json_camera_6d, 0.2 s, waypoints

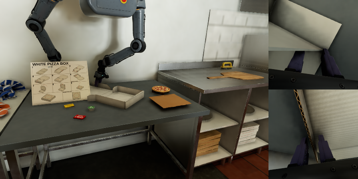R -334 -47 1494, -33 83 46, -50 26 -83, 26. L -650 21 1265, -15 99 -8, -59 -3 81, 40. Base. Camera 461, 2 -95 -31
{"right": {"position": [-0.334, -0.047, 1.494], "rotation": [0.804, 0.498, -0.324, -0.495, 0.260, -0.829], "gripper": 0.026}, "left": {"position": [-0.650, 0.021, 1.265], "rotation": [-0.796, -0.163, -0.583, -0.587, -0.026, 0.809], "gripper": 0.040}, "base": [0.000, 0.000, 0.000]}

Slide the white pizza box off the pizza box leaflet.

{"right": {"position": [-0.359, -0.051, 1.507], "rotation": [0.804, 0.498, -0.324, -0.495, 0.260, -0.829], "gripper": 0.026}, "left": {"position": [-0.650, 0.021, 1.265], "rotation": [-0.795, -0.164, -0.583, -0.588, -0.025, 0.809], "gripper": 0.040}, "base": [0.000, 0.000, 0.000]}
